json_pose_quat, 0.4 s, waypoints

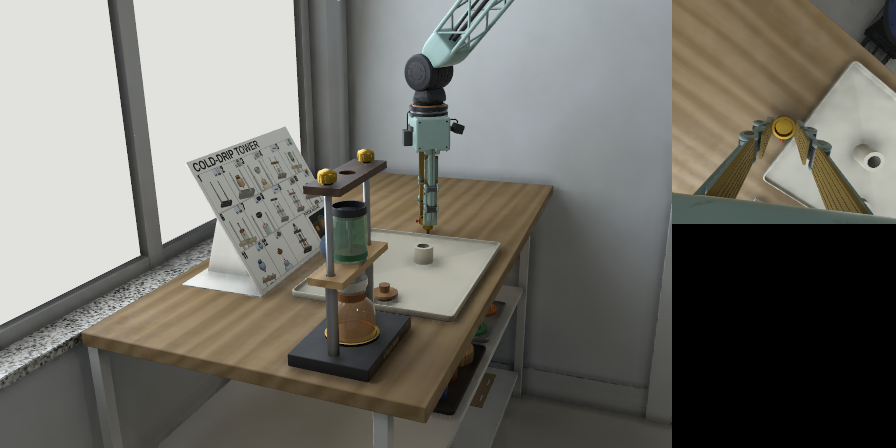R 944 -364 58, 0 0 -100, -47 88 0, 43. Camera 482 1164 546, 40 -86 -31, -91 -41 -3
{"arm": {"position": [0.944, -0.364, 0.058], "rotation": [0.002, 0.240, -0.971, 0.001], "gripper": 0.043}}

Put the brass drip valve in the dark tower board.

{"arm": {"position": [0.944, -0.364, 0.076], "gripper": 0.034}}
